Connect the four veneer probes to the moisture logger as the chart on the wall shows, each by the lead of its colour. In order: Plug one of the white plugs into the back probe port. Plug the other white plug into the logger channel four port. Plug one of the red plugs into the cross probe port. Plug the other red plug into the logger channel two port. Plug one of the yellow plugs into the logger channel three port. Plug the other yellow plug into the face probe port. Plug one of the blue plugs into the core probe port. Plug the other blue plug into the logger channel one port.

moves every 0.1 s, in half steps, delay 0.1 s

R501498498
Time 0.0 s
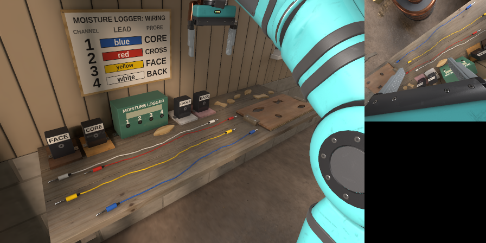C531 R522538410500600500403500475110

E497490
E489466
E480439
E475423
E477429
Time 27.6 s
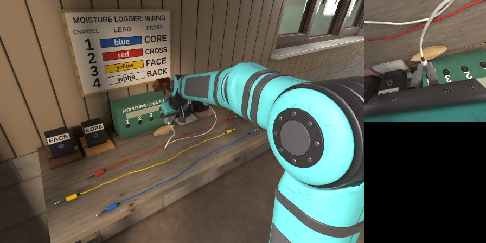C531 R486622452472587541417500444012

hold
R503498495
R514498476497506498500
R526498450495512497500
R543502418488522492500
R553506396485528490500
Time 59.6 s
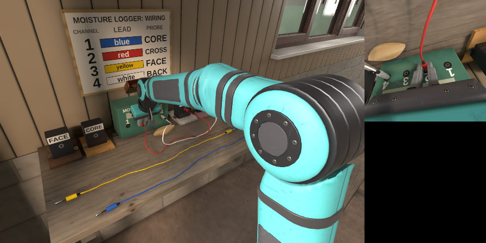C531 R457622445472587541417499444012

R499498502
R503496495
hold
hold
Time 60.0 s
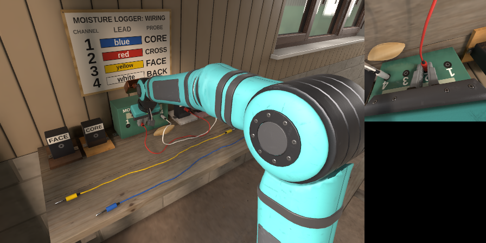C531 R457622446471586541417499444012

R503496495
hold
hold
R503496495498500499518
hold
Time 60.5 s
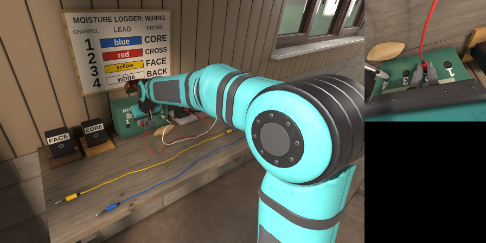C531 R457622446471586542417500444012

hold
R503498499500500500500
hold
R503498499
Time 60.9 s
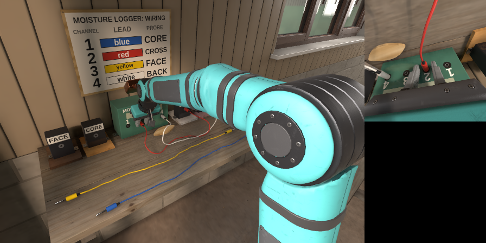C531 R457621445471586542417500444030

hold
hold
hold
R508470491500502500500
R520446482500506500500
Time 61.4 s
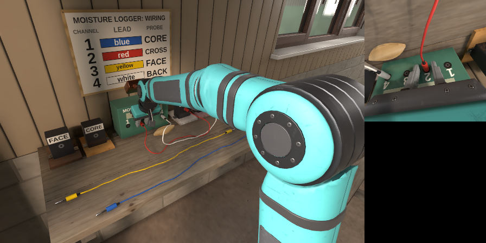C531 R457622445471586542417500444030

R550428480500518500500
R579432483500530500500
R605454496500542500500
R615478505500548500500
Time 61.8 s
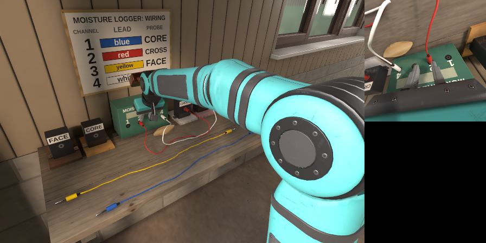C531 R465612443475586544412499452030

R621496510500552500500
R623504514501554498500
R624506514501554498500
R625506514501554498500
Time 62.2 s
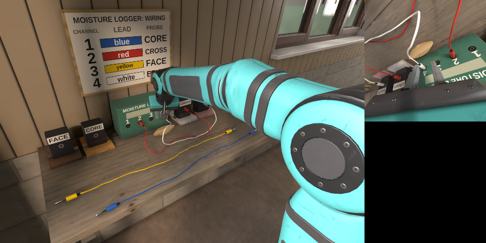C531 R483611444487586549403499477030

R624508515500554498500
R623508514500554498500
R623508513500554498500
R624506512500554498500
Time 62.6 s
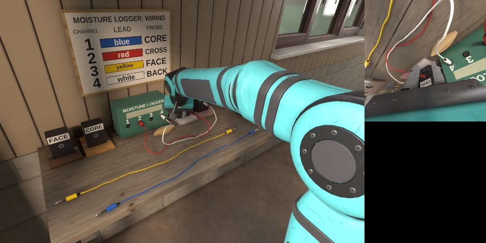C531 R501613447502586551400499505030

R623506512500554498500
R625506513500556498500
R624506513500556498500
R623508513499554498500
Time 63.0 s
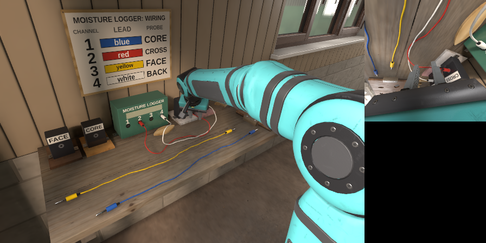C531 R520614449516586548406499533030

R623508512499554498500
R621512511499554498500
R619518511499554498500
R615526511499554498500
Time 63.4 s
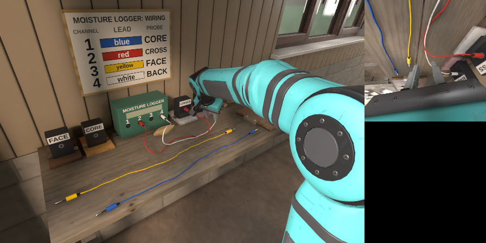C531 R541616451530587540421499561030

R602532508499548498500
R588536505499544499500
R565534502501534499500
R545526500501524499500
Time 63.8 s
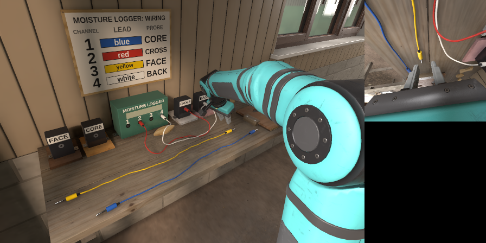C531 R554621452538587532436500577030

R526516500501514498500
hold
hold
R501498498
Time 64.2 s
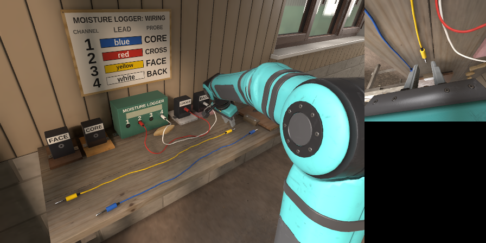C531 R558624453541587529442500582030

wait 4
R498498499
hold
hold
R500516497500502500500
R500534497500504500500
R500552497
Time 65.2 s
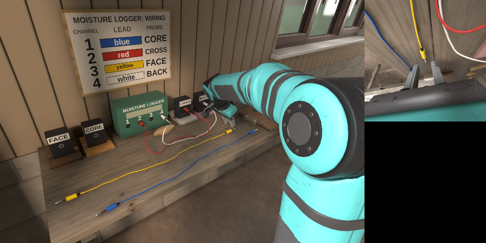C531 R558625453541586529443500582030

R498556499500504500500
R499548497
R498534499
R499520497
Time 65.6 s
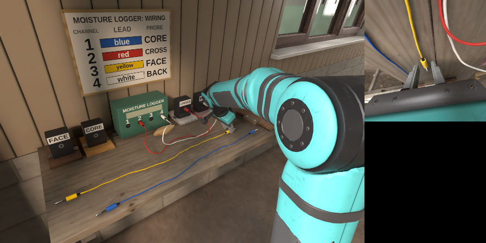C531 R558633453542586528444500583030

hold
R499502497
R499500497500500500470
hold
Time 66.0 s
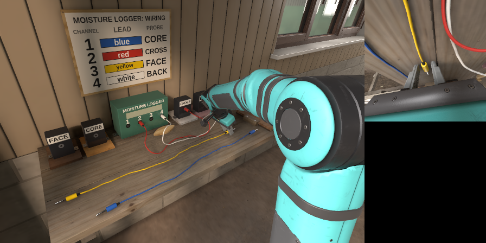C531 R558635453542586528444500583029

hold
R500498500
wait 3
R500468500500496500500
R498438499500490500500
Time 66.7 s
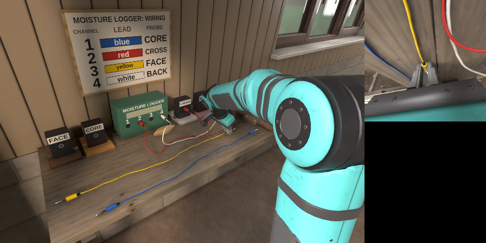C531 R558635453542587528444500583012

R492402502500478500500
R482388505500466500500
R469402512500456500500
R458428517500450500500
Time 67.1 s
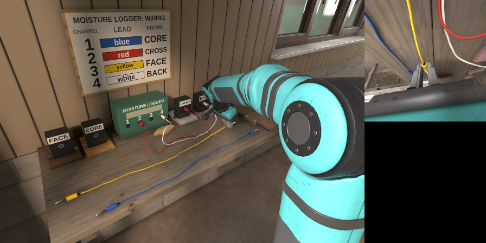C531 R557624453539587531437500578012

R451452521501448501500
R447462520501446501500
R447468521501446502500
R445470520501446502500
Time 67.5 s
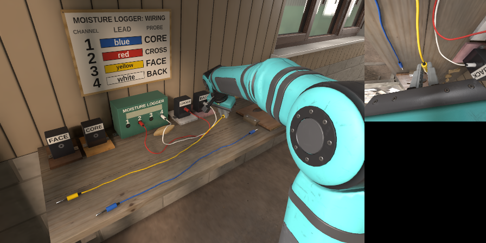C531 R550615456530587540419501559012

R440474516501446502500
R434476508501446502500
R422482492500446500500
R411488476500446500500
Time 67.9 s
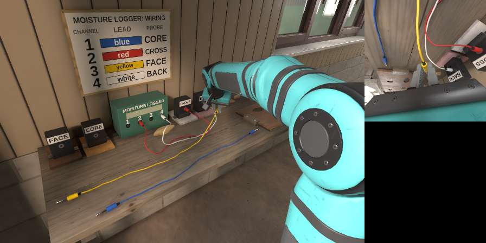C531 R541611459517587547406500533012

R397496456501446502500
R384502441500446502500
R376510427500446502500
R369514419500446502500
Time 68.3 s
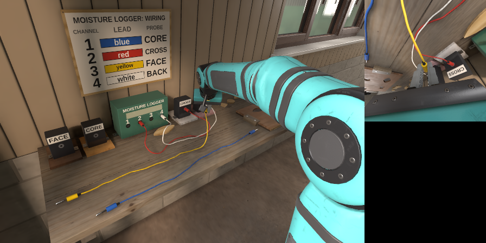C531 R527610454503587550400501505012

R365516416500446502500
R365516414500446502500
R364518415500446502500
R366520425500446502500
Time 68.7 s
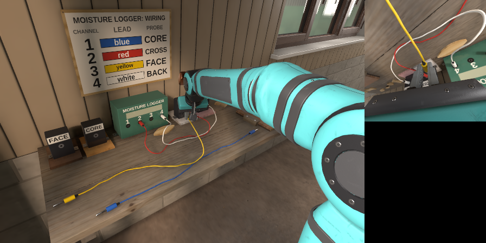C531 R507612443489587549403501477012

R372528454499452502500
R381536490499458502500
R400540530499468502500
R419540554499478502500
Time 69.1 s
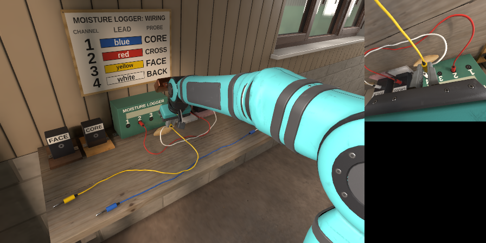C531 R487616434477587545412501452012

R442528558499488502500
R460516548499494502500
R477504531
hold
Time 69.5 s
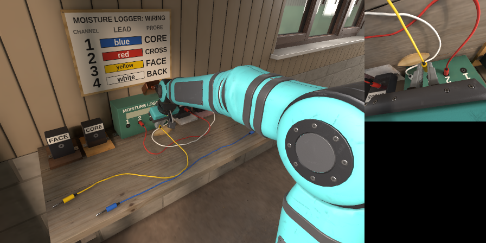C531 R476622442473587541417500444012

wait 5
R503498499
hold
hold
R498498506502500501500
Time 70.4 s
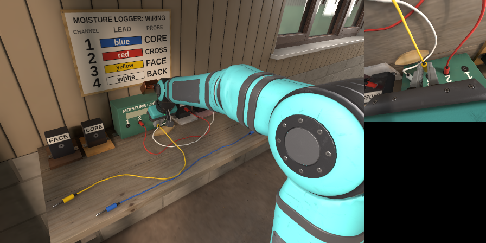C531 R475622444472587541417500444012

R494498515
R489498524
R485498526502500501500
R483496525
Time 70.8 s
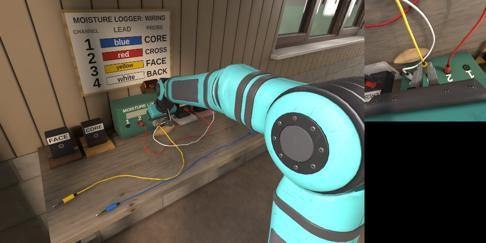C531 R474622447472586542417500444012

R482496526
R482498529
R484498528
R484498528
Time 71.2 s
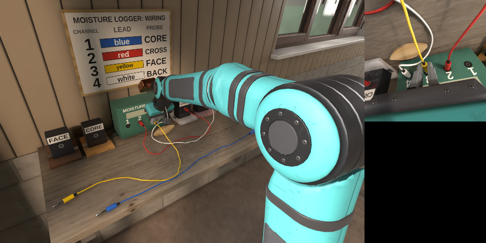C531 R471622450471586541418500443012

R482498529
hold
R493498514
hold
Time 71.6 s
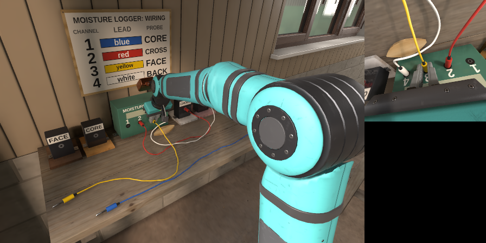C531 R469622453472587541418500443012

hold
R501498503
R505498496
R506498495
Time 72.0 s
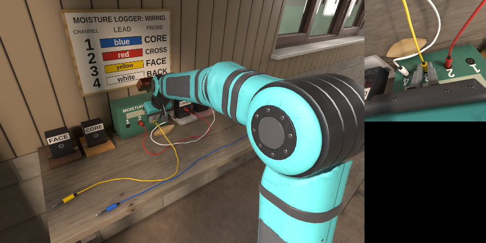C531 R469622453472587541418500443012

hold
hold
hold
R505496496500500500518
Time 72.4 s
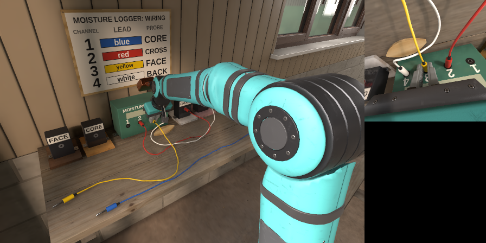C531 R469622453471586542418500443012

hold
hold
R501498498
hold
hold
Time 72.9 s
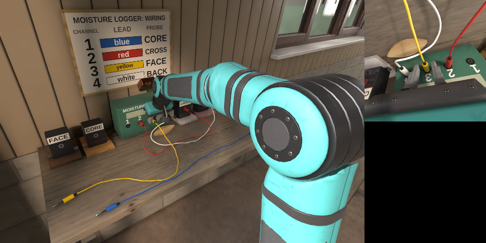C531 R470622453471586542418500443030

R506470487500498500500
R508444474500494500500
R499428446500482500500
R481434419500470500500
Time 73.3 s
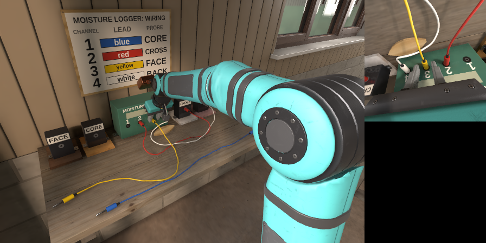C531 R470618451470586542418500442030

R460456399500458500500
R443478388500452500500
R435496384500448500500
R431504385500446500500
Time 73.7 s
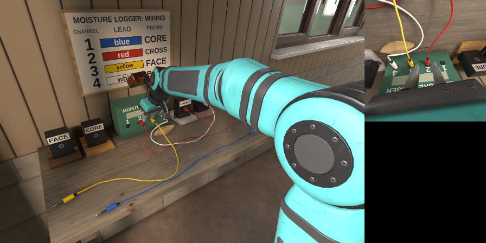C531 R464611436463586535432501427030

R430506383498444501500
R431506384497444500500
R430506383497446499500
R432506382498446501500
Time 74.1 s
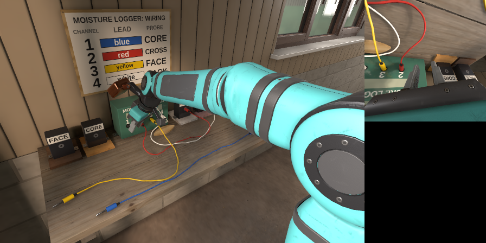C531 R454612419455586523456501410030

R431506382498446501500
R433506382498444501500
R432506382498444501500
R432506384498444500500
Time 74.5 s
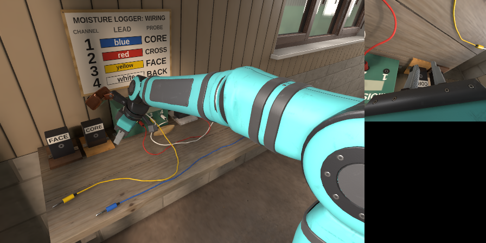C531 R443614401451587509483501402030

R431506382498446500500
R432506384498446500500
R433508384498446500500
R434510385498446502500
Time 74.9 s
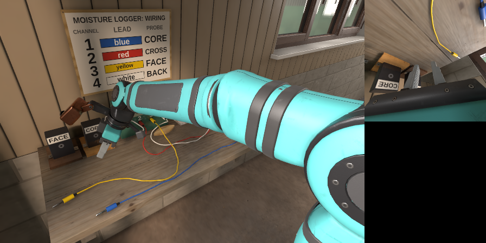C531 R433615384451587495511501401030

R436516386498446502500
R439524388498446502500
R446532401498450499500
R455536415498456499500
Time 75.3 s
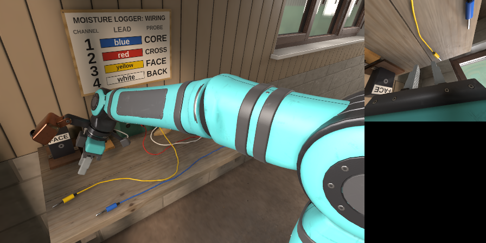C531 R423618367454587482538501408030

R467534437498466499500
R479528455499476502500
R488516472499486502500
R495508485499492502500
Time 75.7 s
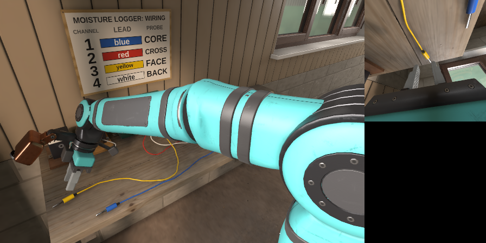C531 R417623358458587473554500416030

hold
hold
hold
hold
R499504497500492500500
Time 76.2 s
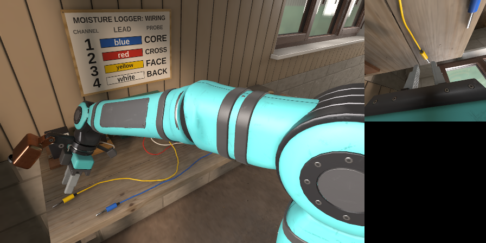C531 R417624356459587472556500417030

R498512496500484500500
R496520495500474500500
R496528495500470500500
R496536495500470500500
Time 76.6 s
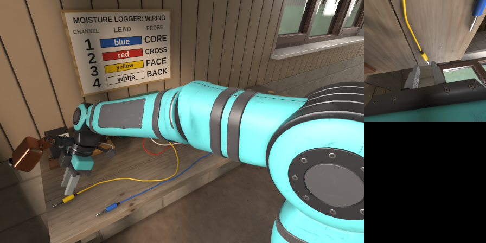C531 R416626356461587469563500422030

R498544496500476500500
R498544496500484500500
R501536496
R503522497500496500500
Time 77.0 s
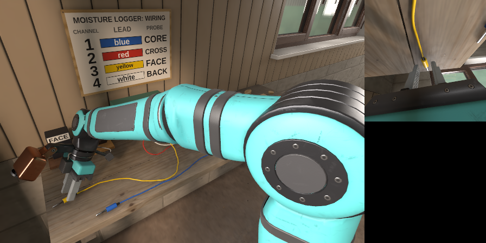C531 R415633356465587464572500431030

hold
hold
R501500499500500500470
R501498499
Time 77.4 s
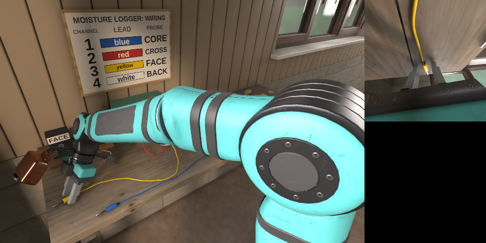C531 R416635355466587464573500432029

hold
hold
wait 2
R500484503500510500500
R497466508500520500500
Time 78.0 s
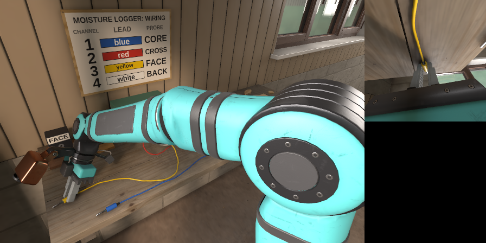C531 R416635355466587464573500432012

R495444515500534500500
R493430518501544501500
R491426522501552501500
R491428524502554501500
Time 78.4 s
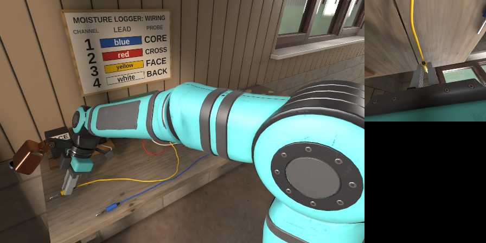C531 R414628358461587470560499420012

R489440529502554501500
R488452532502554501500
R487466536502554501500
R485478537499554502500
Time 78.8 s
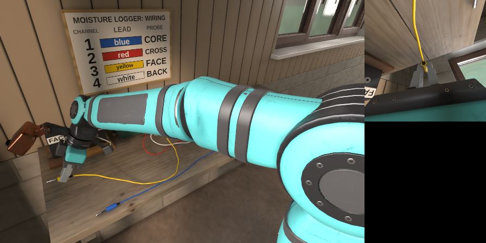C531 R413619362454587483535500406012

R486484537499554502500
R486488538501554502500
R487488538502554500500
R486488539502554500500
